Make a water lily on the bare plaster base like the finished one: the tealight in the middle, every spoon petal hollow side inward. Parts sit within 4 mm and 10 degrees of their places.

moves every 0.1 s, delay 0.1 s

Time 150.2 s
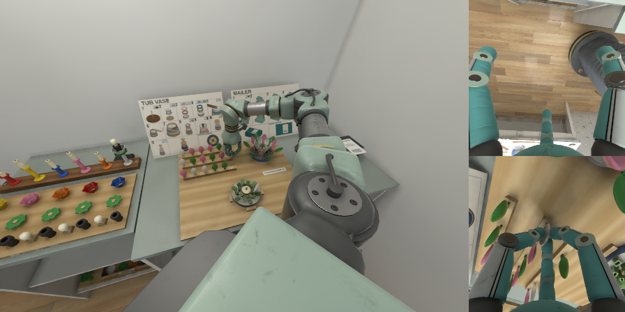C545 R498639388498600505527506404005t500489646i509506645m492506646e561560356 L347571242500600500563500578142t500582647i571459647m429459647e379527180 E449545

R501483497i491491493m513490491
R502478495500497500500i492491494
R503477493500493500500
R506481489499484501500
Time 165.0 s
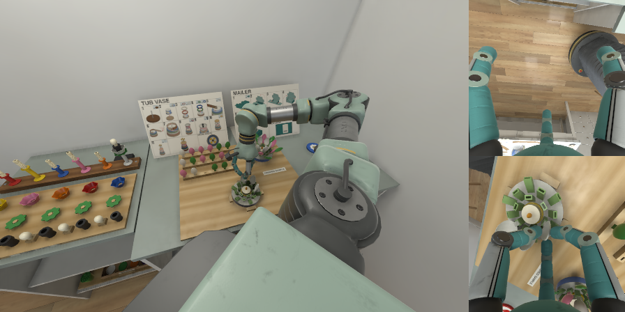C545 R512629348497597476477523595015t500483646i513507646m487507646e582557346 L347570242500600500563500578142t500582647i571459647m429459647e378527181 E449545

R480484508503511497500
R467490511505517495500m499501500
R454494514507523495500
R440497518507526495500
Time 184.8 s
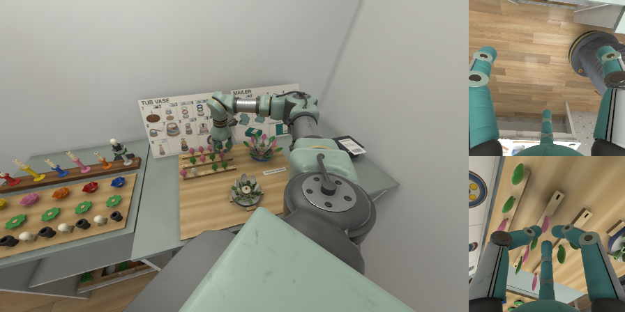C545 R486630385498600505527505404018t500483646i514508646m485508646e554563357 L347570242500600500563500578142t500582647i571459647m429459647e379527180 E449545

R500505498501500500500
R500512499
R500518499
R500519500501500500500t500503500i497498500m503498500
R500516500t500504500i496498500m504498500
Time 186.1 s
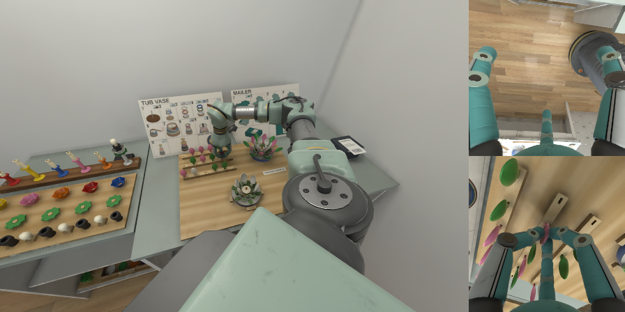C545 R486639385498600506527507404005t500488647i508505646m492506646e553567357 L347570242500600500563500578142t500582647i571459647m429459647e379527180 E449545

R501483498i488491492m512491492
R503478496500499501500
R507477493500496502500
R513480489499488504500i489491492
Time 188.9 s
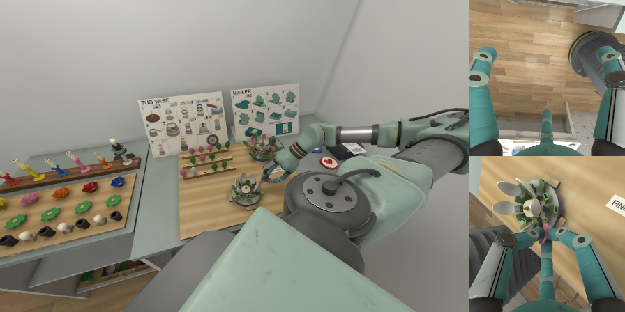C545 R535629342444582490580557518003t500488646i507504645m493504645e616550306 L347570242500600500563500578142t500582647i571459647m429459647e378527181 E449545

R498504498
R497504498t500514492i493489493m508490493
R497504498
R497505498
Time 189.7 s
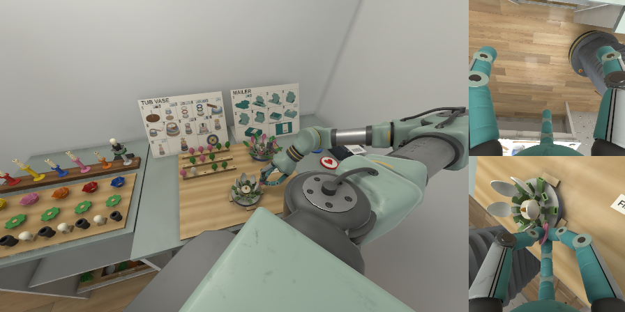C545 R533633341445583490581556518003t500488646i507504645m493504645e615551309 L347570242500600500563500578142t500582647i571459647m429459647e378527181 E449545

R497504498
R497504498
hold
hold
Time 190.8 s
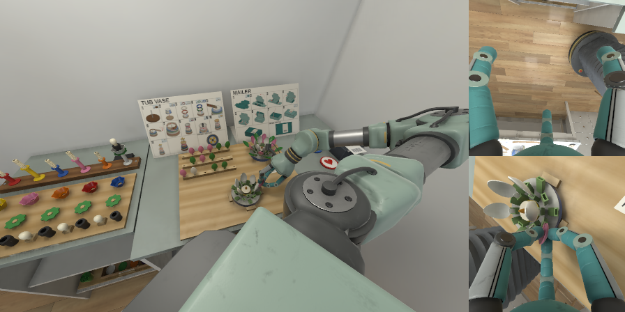C545 R532635341445583490581556518006t500486647i508505646m492505646e614551310 L347570242500600500563500578142t500582647i571459647m429459647e378527181 E449545

R511481502t500497500i503501500m497501500
R512476504t500499501i504502501m496502501
R506475508498504499500i503502501m497502501
R496478512495509497500i503502501m497502501
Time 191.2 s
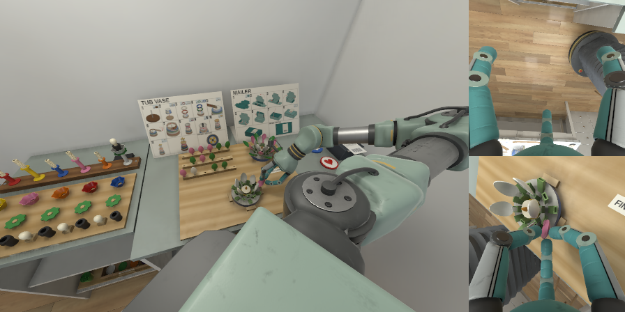C545 R534630342445583490581556518013t500483646i511506645m488506646e616550307 L347570242500600500563500578142t500582647i571459647m429459647e378527181 E449545

R482483518490516495500i502502501e488498524
R470488524487522493500e481500537
R457491531485527491500i501501500m499501500e472506550
R447494537484530490500t500499500
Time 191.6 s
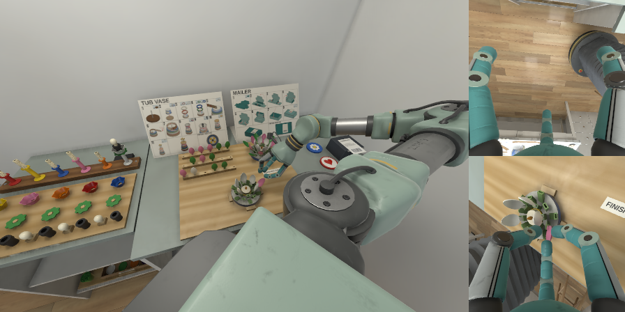C545 R531625347447584490585553501017t500483647i514508646m486508646e613549312 L347570243500600500563500578142t500582647i571459647m429459647e378527181 E449545

R438496542485531491500
R433497544485531491500
R430498544487530492500
R429500544488529492500
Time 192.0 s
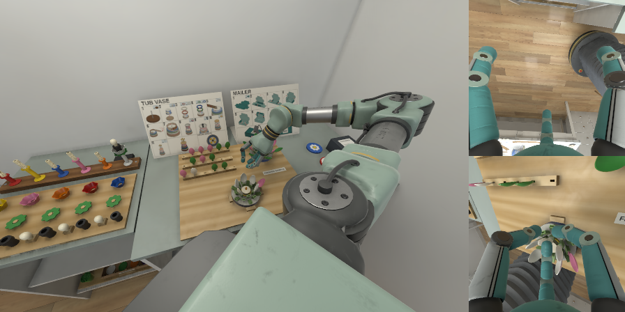C545 R513624360453588492584541465018t500482647i515508646m485509646e600552331 L347571242500600500563500578142t500582647i571459647m429459647e378527181 E449545

R429501544488529493500
R430502544489530493500
R430502544489531492500e419517540
R432503542489532492500e416512534
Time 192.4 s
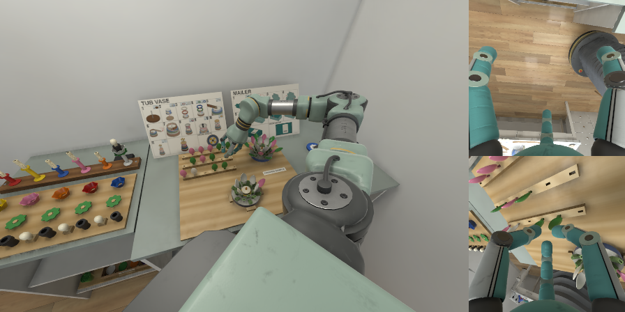C545 R490625375459591493571527435019t500482647i515509646m485509646e578559348 L347571242500600500563500578142t500582647i571459647m429459647e378527180 E449545

R437504539490532492500
R444504534491531493500
R454505528493527494500
R463505522494522495500
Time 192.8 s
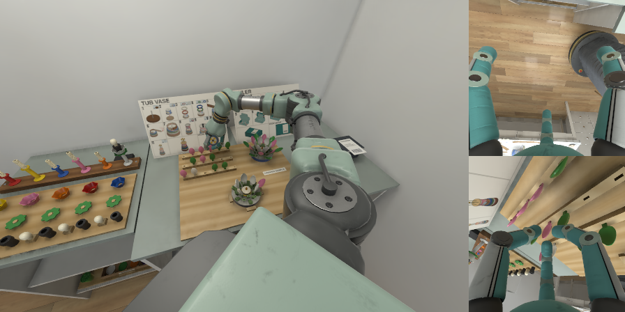C545 R470627388465594495546512412019t500482647i515509646m485509646e553563357 L347571242500600500563500578142t500582647i571459647m429459647e379527180 E449545

R474507516497514497500
R484508510
R492507505500503499500
R497503501500501500500
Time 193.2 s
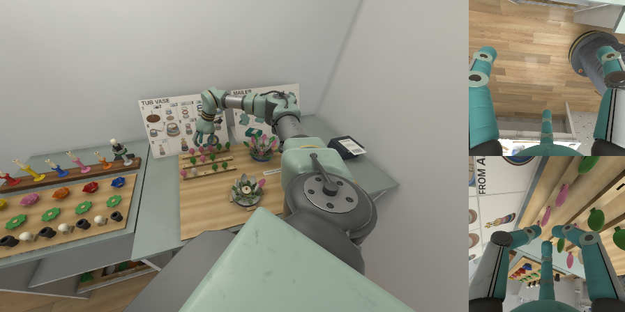C545 R460629394469595496528505404019t500482647i515509646m485509646e539565359 L348571242500600500563500578142t500582647i571459647m429459647e379527180 E449545

hold
hold
hold
hold
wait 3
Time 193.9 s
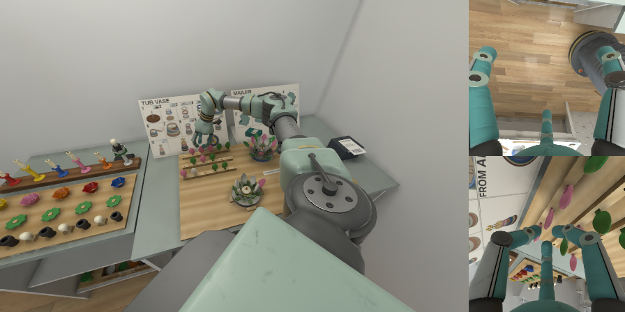C545 R459630395469595496527505404019t500482647i515509646m485509646e537565359 L347571242500600500563500578142t500582647i571459647m429459647e379527180 E449545

R501505499
R501513499501500501500
R501519499
R501520500t500505499i497498500m503498500
R501515500m504498500
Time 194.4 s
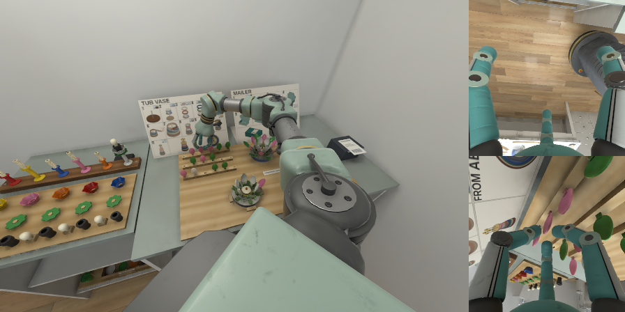C545 R459634395468595497527506404019t500482647i515509646m485509646e537567359 L347571242500600500563500578142t500582647i571459647m429459647e379527180 E449545

R501511500t500505500i496498500
R500505499t500504500i496498500m504498500
Rt500504500i496498500m504498500
Rt500499500i501500500m502499500
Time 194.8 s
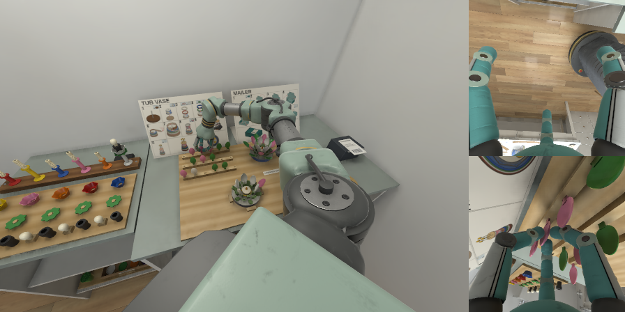C545 R459639395468595497527506404010t500487647i511507646m489507646e537569359 L347571242500600500563500578142t500582647i571459647m429459647e379527180 E449545

Rt500504498i495496497m505496497
Rt500509495i489493493m511493493
R501498499t500514493i485491490m515491490
R501491499i488492492m513491491
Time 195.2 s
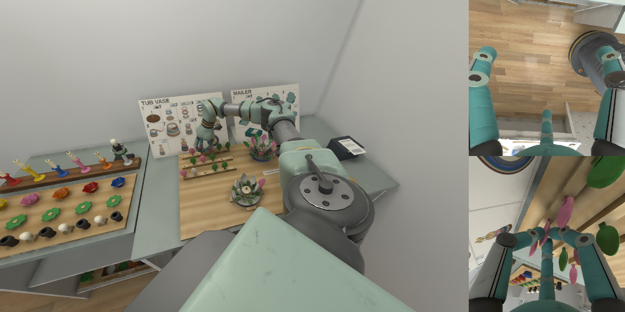C545 R459639395468595497527506404006t500488646i508506645m491506646e537569359 L347571242500600500563500578142t500582647i571459647m429459647e379527180 E449545

R502481498t500514493i490492493
R504468496501497499500t500513493i491491494m510490493
R508459493501492499500
R514457489502478498500
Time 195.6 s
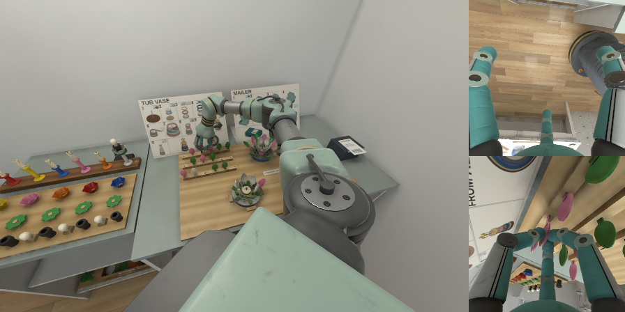C545 R459635395468595497527506404002t500489646i506505644m494506645e538567359 L348571242500600500563500578142t500582647i571459647m429459647e379527180 E449545

R521461485502464497500
R529469481502449497500
R537475477501441498500i492490493m509489492
R545481473500436501500
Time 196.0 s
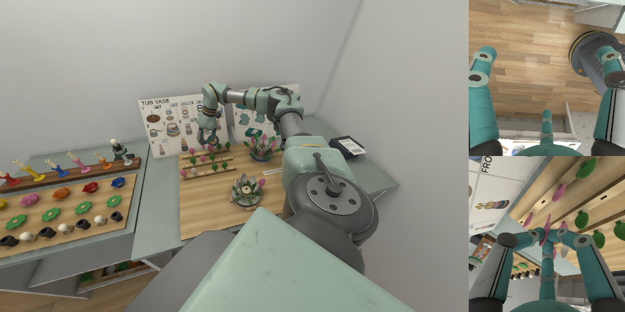C545 R465622391473596490557507418002t500489646i506505645m493506645e541560360 L347571242500600500563500578142t500582647i571459647m429459647e379527180 E449545

R551486469498434503500
R556493466496434506500
R560498464494434508500
R561503464492435511500i493490494m508489493
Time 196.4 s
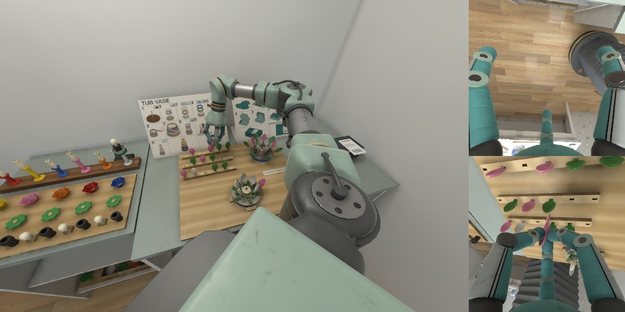C545 R480618382485595474596509475002t500489646i506505644m493505645e549556359 L347571242500600500563500578142t500582647i571459647m429459647e379527180 E449545

R560507464490435514500
R558511465488437517500
R554513466487438518500
R548514470485441520500
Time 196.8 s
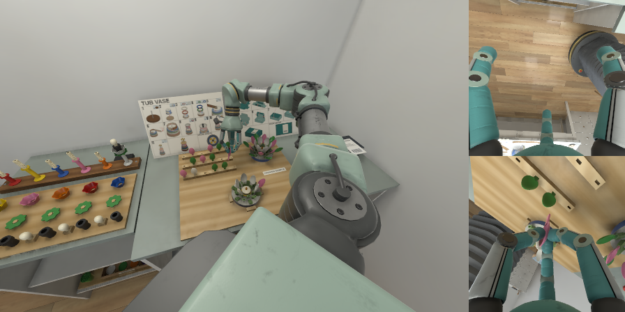C545 R500620371497591458588523542002t500488646i506504644m493505645e560556356 L347570242500600500563500578142t500582647i571459647m429459647e379527180 E449545

R540515474485445520500
R533515478486454519500t500514492i494490494m507489493
R526515481488464516500
R518515483492477510500
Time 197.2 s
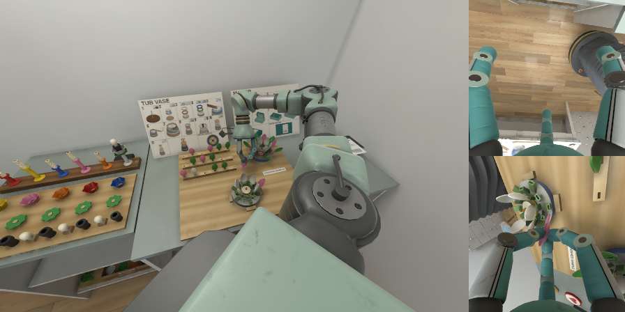C545 R514625362509583445542547578002t500488646i506504644m493505645e565557354 L347571242500600500563500578142t500582647i571459647m429459647e378527180 E449545

R511514486
R505509490i495490495m506489494
hold
hold
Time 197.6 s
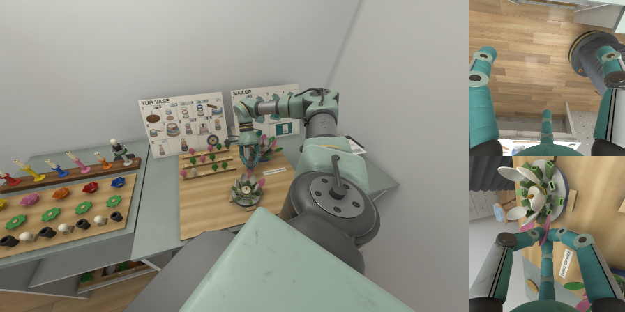C545 R519630357513580441522555580002t500488646i506504644m493504645e567559353 L347571242500600500563500578142t500582647i571459647m429459647e378527180 E449545

hold
R500499499
R499501498500499499500
R499502497500499498500t500515492i496490496m505489495
R499503496
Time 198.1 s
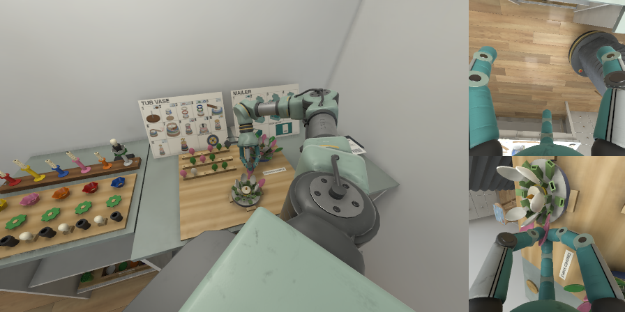C545 R519630357514580441522555580003t500488646i507504644m493504645e567559353 L347571242500600500563500578142t500582647i571459647m429459647e378527180 E449545

R499504496
R499504495
R499504495
R500504495
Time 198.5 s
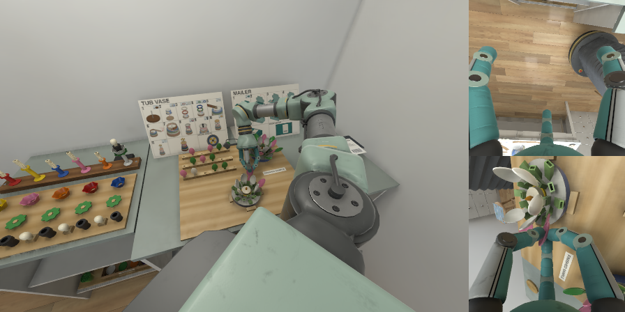C545 R519632356515580441522555580003t500488646i507504645m493504645e566560354 L347571242500600500563500578142t500582647i571459647m429459647e379527180 E449545

R500504495e494499503
R499504496
R499504496
R499504496
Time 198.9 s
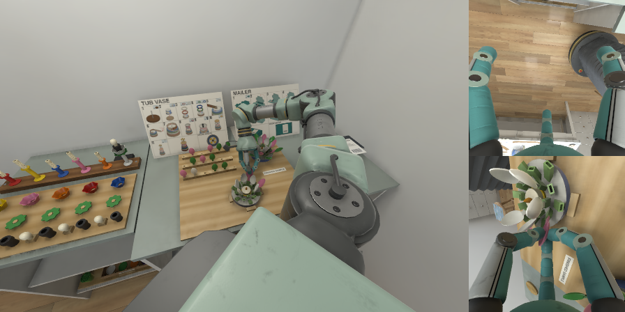C545 R519634355515580441522555580003t500488646i507504645m493504645e565560354 L347571242500600500563500578142t500582647i571459647m429459647e378527180 E449545

R500504495
hold
Rt500516491i497490496
hold
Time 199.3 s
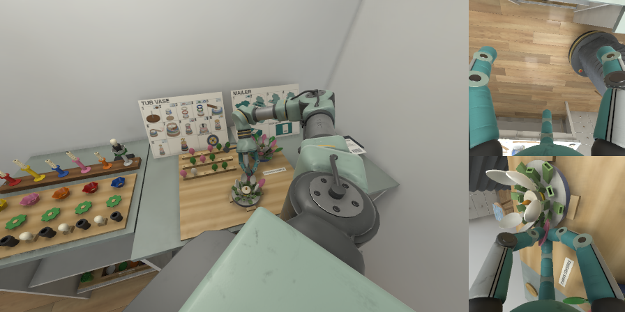C545 R518635354515580441522555580003t500488646i507504645m493504645e565560354 L347571242500600500563500578142t500582647i571459647m429459647e378527180 E449545

hold
Rt500508496i498495498m503495497
R500499499t500499500i499500500m501500500
R500498499t500498500i501501500m499501500
R500497500t500498500i503501500m497501500
R501493502t500497500i504502500m496502500
R502488505
R502481509i503502500m497502500
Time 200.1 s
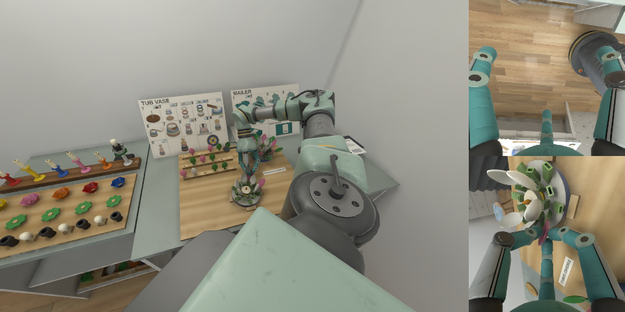C545 R519634354515580441522555580010t500484647i509506645m490506645e565560354 L347571242500600500563500578142t500582647i571459647m429459647e379527180 E449545

R500478512501500499500i504502501m497501501
R492480514504503499500i504502501m497501501
R481484515509506500500m497501501
R467489518513510500500i502501501
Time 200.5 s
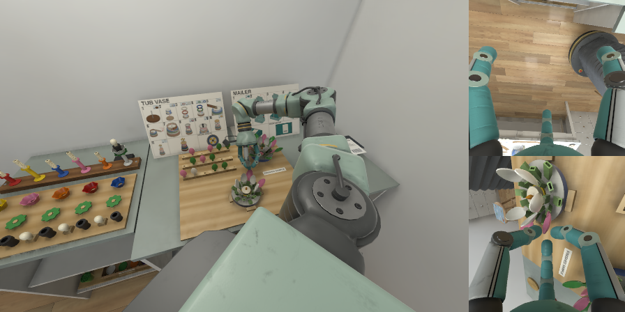C545 R518629359515581443523553581016t500483647i513508646m487508646e565558354 L347571242500600500563500578142t500582647i571459647m429459647e378527180 E449545

R454492522517513501500
R440494527519516501500i501500501
R430495531519517502500
R423496533519517503500
